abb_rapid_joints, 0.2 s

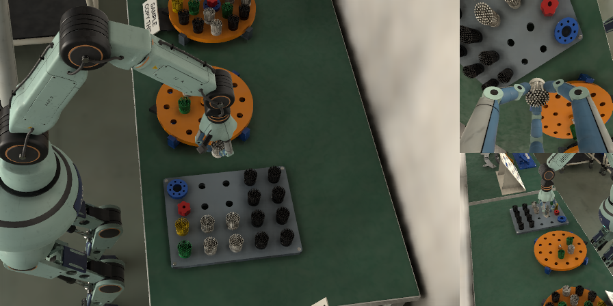R joints 0 17 108 0 46 -117, 446 -3 147, 1 0 -100, -45 89 -1, 28, tips 0 -19 145, 20 11 145, -20 12 145. Torso joints 247. Base. Camera 310 -954 1649, 9 52 -85, 99 -13 3
MoveAbsJ [0.4,16.9,107.5,0.0,45.7,-116.9], vmax, fine, tool0;
g_MoveTo 27.6;
Set_thumb [0.0,-19.3,145.1];
Set_index [19.5,10.8,145.2];
Set_middle [-20.5,12.3,145.3];
Set_torso [246.9];
Set_base [0.0,0.0,0.0];

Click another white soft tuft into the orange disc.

MoveAbsJ [-5.9,16.1,108.9,-0.9,45.1,-109.6], vmax, fine, tool0;
g_MoveTo 12.7;
Set_thumb [0.0,7.0,129.7];
Set_index [-14.2,-7.9,120.3];
Set_middle [13.5,-8.2,120.3];
Set_base [-0.1,0.0,0.0];
